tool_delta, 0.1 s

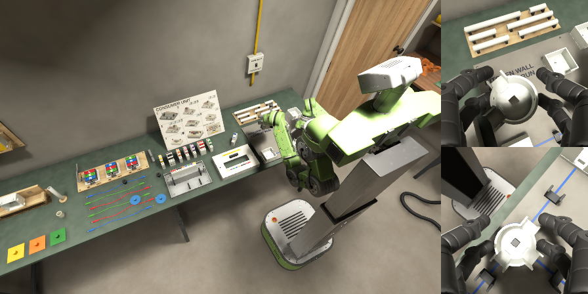R 489 1240 961, -20 87 -46, -90 2 43, 57, tips 18 -36 147, 18 37 147, -18 36 146, -18 -36 147. L 279 1095 1021, -1 74 67, 100 1 1, 50, tips 18 33 147, 18 -33 147, -18 -34 147, -18 35 147. Base. Camera 2161, -1 80 60, 100 1 0

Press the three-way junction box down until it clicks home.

R502500498500500500494t500502500i500498500m500498500r500502500 L500500500500500500501t500500500i500500500m500538486r500461486 B500500500
